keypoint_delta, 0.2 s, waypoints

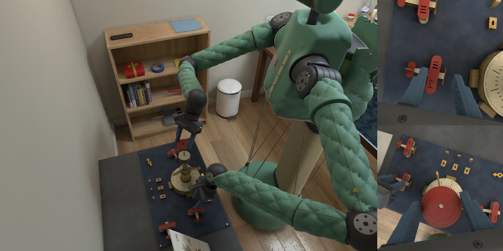R -48 845 736, -29 90 -34, -75 0 66, 58. L 3 1039 559, -40 91 -7, -18 0 98, 37. Camera 1136, -2 71 71, 100 3 0

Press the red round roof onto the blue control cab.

R499511487493499505507499491 L503512493499499500499499500
